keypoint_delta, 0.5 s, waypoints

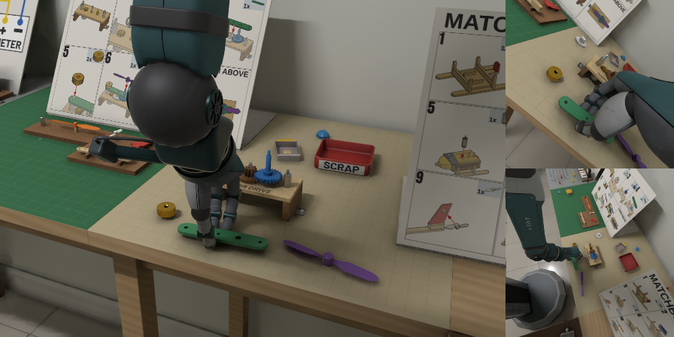R -39 349 505, 0 100 0, 33 0 94, 18, tips 16 30 124, 24 62 126, 7 63 125. Base. Camera 364, 1 46 89, 100 -2 0

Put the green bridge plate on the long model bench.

R500502500496500488504500511t500493500i500508500m500506500
